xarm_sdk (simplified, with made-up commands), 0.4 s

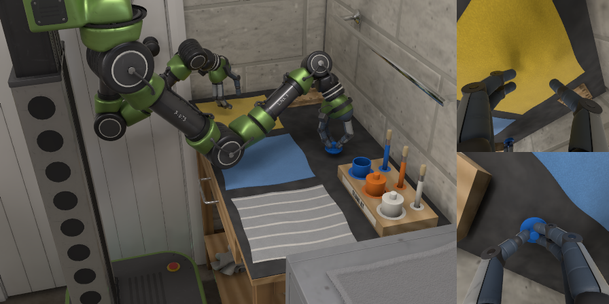R 647 -109 844, 0 0 -100, -66 75 0, 5, tips 0 -12 146, 12 9 147, -12 11 147. L 428 252 851, 34 0 -94, 72 64 26, 54, tips 0 36 146, 12 -35 146, -12 -35 146. Base. Camera 90 -1339 1649, 17 83 -53, 97 -22 -5
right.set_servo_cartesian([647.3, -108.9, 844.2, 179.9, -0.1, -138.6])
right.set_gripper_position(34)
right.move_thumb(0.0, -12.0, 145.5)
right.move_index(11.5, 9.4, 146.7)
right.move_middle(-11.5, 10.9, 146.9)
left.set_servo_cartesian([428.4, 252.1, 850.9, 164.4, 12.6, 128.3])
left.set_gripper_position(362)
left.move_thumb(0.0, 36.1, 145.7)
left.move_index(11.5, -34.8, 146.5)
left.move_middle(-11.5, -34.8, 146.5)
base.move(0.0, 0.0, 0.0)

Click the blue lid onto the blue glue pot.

right.set_servo_cartesian([650.2, -162.0, 906.0, 179.9, -0.1, -139.4])
right.set_gripper_position(0)
right.move_thumb(0.0, -5.5, 142.9)
right.move_index(11.5, 4.4, 145.2)
right.move_middle(-11.5, 4.4, 144.6)
left.set_servo_cartesian([428.1, 252.3, 851.1, 164.4, 12.6, 128.3])
left.move_thumb(0.0, 36.5, 144.9)
left.move_index(11.5, -35.2, 146.3)
left.move_middle(-11.5, -35.2, 146.3)
